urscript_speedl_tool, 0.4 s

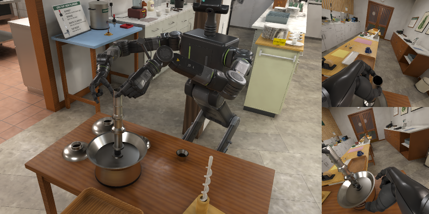R -230 582 1066, 52 64 -57, -74 0 -67, 49, tips 15 3 125, 15 91 125, 7 44 74, -10 40 66, -21 39 59. L -139 454 877, -76 65 3, 4 0 100, 17, tips 14 -24 124, 15 -67 125, 6 -45 62, -10 -43 56, -22 -42 51. Base. Camera 856, 2 50 86, 100 -5 0

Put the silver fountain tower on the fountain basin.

speedl(in_tool([0.001, 0.000, 0.000, 0.00, 0.00, 0.00]), a=5) # right
rq_move(124) # right
set_thumb([0.000, 0.000, 0.000]) # right
set_index([0.000, 0.000, 0.000]) # right
set_middle([0.000, 0.000, 0.000]) # right
set_ring([0.000, 0.000, 0.000]) # right
set_little([0.000, 0.000, 0.000]) # right
speedl(in_tool([0.004, 0.000, 0.014, 0.00, 0.00, 0.00]), a=5) # left
rq_move(250) # left
set_thumb([0.000, 0.000, 0.000]) # left
set_index([0.000, 0.000, 0.000]) # left
set_middle([0.000, 0.000, 0.000]) # left
set_ring([0.000, 0.000, 0.000]) # left
set_little([0.000, 0.000, 0.000]) # left
set_base([0.000, 0.000, 0.000])
